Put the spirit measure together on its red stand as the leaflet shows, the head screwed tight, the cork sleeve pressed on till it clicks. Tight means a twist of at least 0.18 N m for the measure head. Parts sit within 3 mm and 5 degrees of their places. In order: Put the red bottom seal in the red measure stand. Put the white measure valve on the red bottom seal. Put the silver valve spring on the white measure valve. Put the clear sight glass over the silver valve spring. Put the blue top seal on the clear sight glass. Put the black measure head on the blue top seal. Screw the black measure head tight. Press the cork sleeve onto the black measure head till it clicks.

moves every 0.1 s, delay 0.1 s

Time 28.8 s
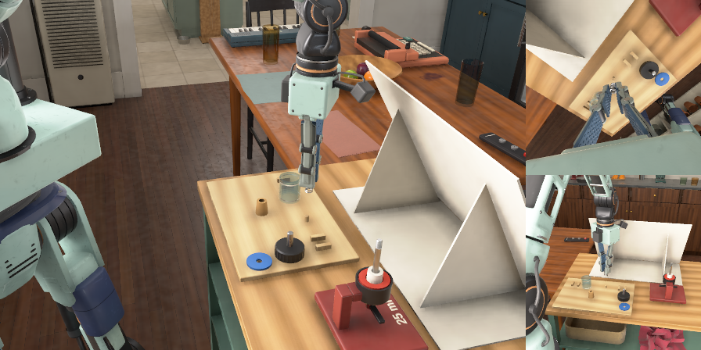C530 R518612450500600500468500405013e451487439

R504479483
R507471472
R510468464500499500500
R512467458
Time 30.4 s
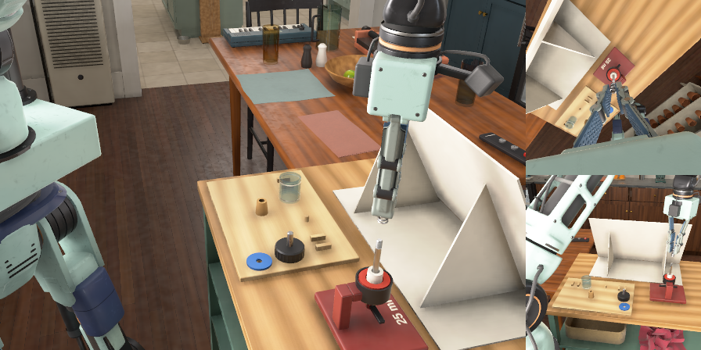C530 R536585389500600501468500405013e454494413

hold
hold
hold
R500509500
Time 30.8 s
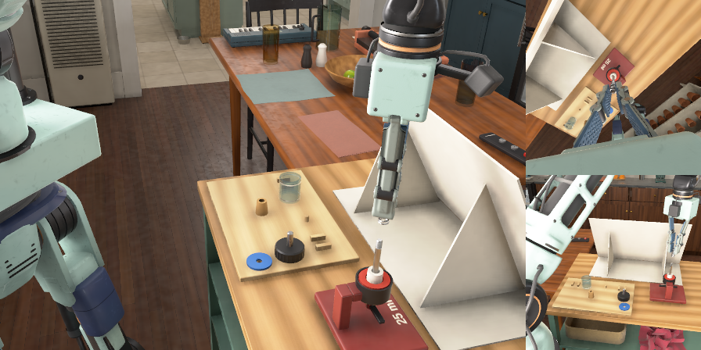C530 R536585389500600500468500405013e454494414

R500518500
R500519499
R500514500
R500514500
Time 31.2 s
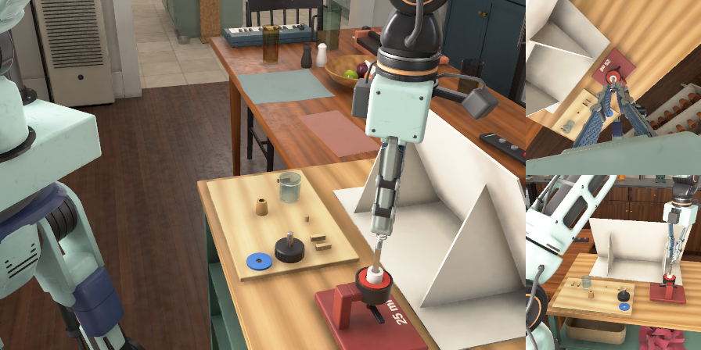C530 R536592389500600500468500405013e455496413

R500518500
R500524500
R500526500
R500520500
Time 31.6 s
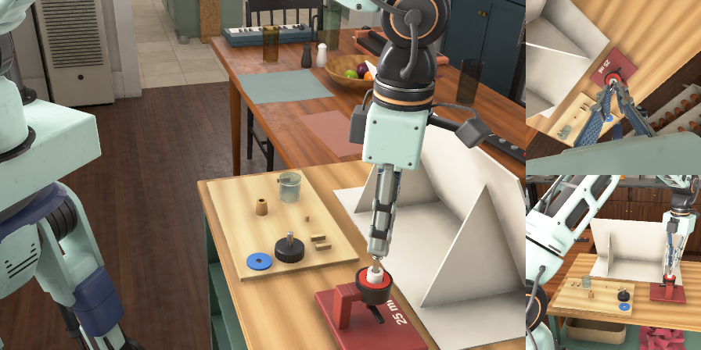C530 R536603389500600500468500405013e458499412

R500512500
R500505500
hold
hold
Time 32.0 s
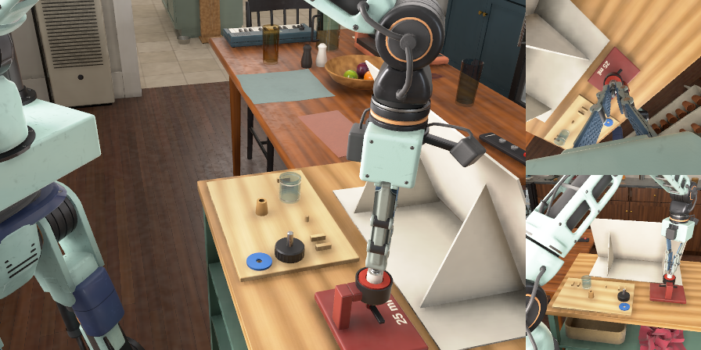C530 R536604389500600500468500405013e458499412

R500502500500500500521
hold
hold
hold
hold
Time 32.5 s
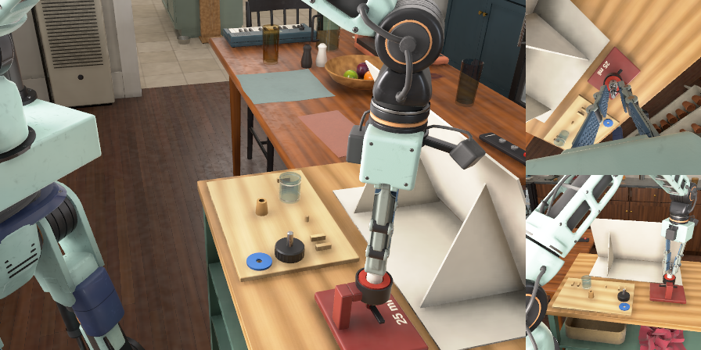C530 R536605389500600500468500405034e458500412

hold
hold
hold
R500487500500500500523
R500474501
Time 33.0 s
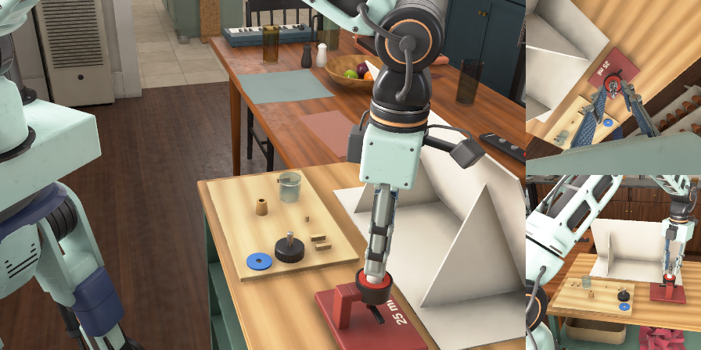C530 R536601389500600500468500405036e458499412

R499467505
R496467511
R492476526
R488488542
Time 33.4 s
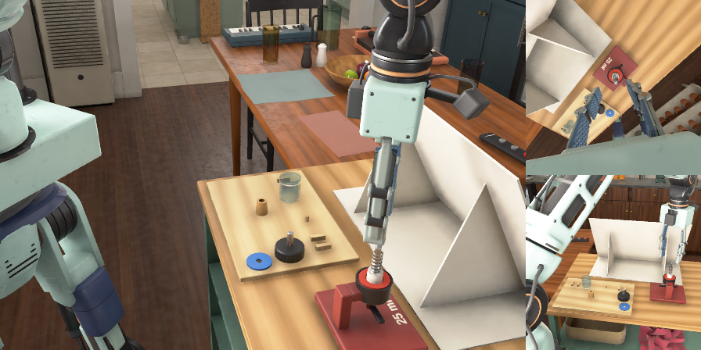C530 R534590395501600500468500405057e453492416

R486497551
R485502552500501501500
R484507552
R484510551
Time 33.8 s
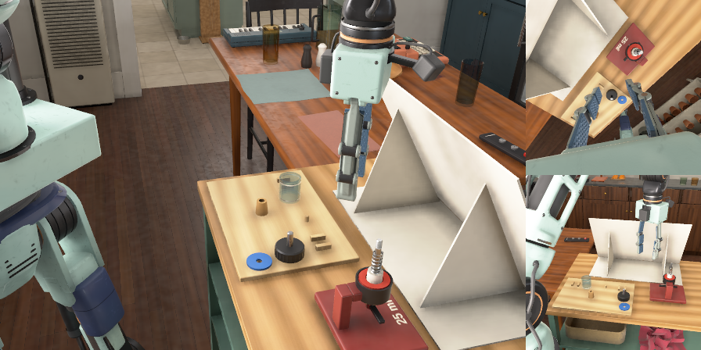C530 R527590417500600500467500405057e447485426

R484512552
R485514551500501500500
R485516549
R486518549
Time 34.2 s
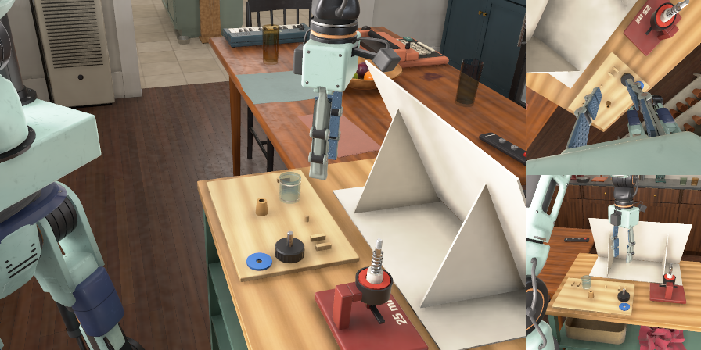C530 R520596439500600499467499406057e444482435

R486521548
R487524546
R487528543
R488531540
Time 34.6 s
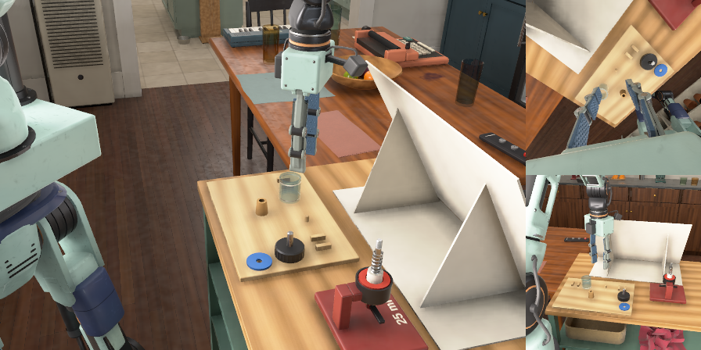C530 R514607460500600499467500406057e446484443

R492527529
R494521519501501500500
R497512509
hold
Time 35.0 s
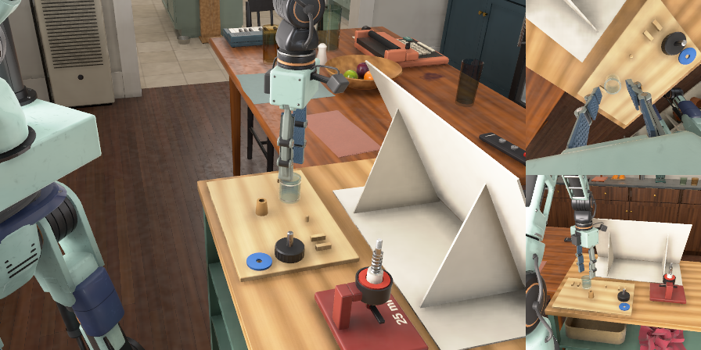C530 R512617469500600500466500406057e450487448

hold
hold
hold
R500510500
